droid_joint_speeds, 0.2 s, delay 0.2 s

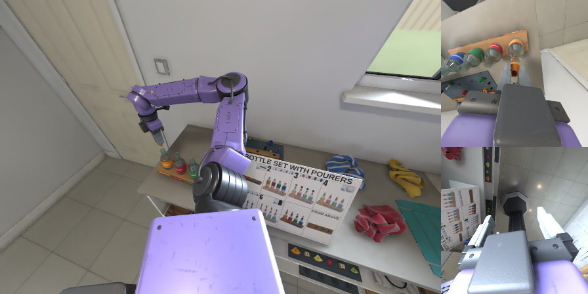R joints 142 19 59 83 103 110 -166, 482 -73 433, 0 0 -100, 0 -100 0, 94. L joints 137 62 -127 102 100 -96 80, -184 603 235, 1 -1 -100, -64 77 -1, 17. Torso joints 826. Base. Head 85 46. Camera 56 81 704, 6 69 -72, 100 -9 0

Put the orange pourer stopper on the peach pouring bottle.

[0.01, 0.01, 0.01, 0.02, 0.00, 0.00, 0.02, 0.00, 0.02, 0.03, 0.00, -0.02, 0.01, 0.02, -0.02, 1.00, 0.000, 0.000, 0.000, 0.00, 0.00, 0.00]
